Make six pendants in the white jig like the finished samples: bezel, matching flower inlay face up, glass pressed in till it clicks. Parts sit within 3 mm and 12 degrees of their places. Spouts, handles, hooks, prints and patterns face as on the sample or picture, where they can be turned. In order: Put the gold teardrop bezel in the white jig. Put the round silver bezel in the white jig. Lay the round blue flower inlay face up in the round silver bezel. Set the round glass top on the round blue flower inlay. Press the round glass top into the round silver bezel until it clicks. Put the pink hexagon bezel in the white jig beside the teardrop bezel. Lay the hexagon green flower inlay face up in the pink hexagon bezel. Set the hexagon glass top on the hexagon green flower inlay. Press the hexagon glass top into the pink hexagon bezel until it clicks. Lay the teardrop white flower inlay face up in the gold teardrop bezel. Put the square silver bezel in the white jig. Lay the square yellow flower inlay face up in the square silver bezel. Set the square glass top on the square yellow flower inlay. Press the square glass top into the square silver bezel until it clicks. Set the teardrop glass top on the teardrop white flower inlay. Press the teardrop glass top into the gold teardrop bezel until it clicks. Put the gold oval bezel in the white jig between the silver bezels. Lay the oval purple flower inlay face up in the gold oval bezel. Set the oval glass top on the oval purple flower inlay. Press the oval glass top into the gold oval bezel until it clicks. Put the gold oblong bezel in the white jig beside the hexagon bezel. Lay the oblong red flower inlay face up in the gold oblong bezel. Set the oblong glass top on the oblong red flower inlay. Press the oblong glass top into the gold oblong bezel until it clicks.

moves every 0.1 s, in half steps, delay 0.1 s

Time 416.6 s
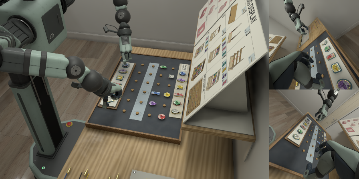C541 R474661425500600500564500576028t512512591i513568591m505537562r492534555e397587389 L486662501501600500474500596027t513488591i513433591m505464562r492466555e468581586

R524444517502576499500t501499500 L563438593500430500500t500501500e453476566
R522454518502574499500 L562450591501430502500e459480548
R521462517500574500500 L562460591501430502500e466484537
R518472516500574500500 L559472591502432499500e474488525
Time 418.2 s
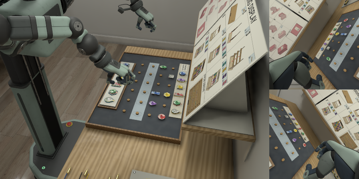C541 R482649430500600500600500492029t513511591i513568591m505537562r492534555e404573399 L509648534500600500409500541028t513489591i513432591m505464562r492466555e456576601

hold
hold
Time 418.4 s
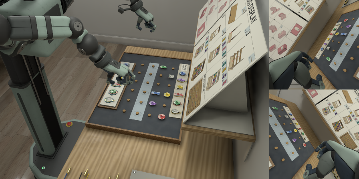C541 R482649431500600500600500492029t513511591i513568591m505537562r492534555e404573399 L509648534500600500409500541028t513489591i513432591m505464562r492466555e456576601

hold
R498498501
done
